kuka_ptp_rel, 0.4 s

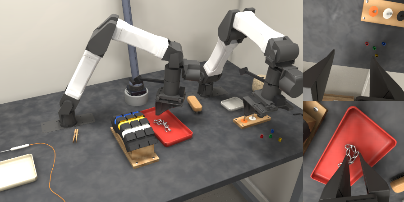R joints 68 29 84 69 91 14, 182 24 53, 0 -4 -100, -82 58 -2, 24. L joints 0 27 71 85 88 0, 397 295 123, -5 -3 -100, 1 100 -3, 75. Camera 1135 -380 757, -78 31 -54, 36 93 0

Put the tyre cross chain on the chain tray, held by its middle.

R: PTP_REL {A1 0.26, A2 -0.57, A3 -9.89, A4 10.10, A5 0.00, A6 0.13}
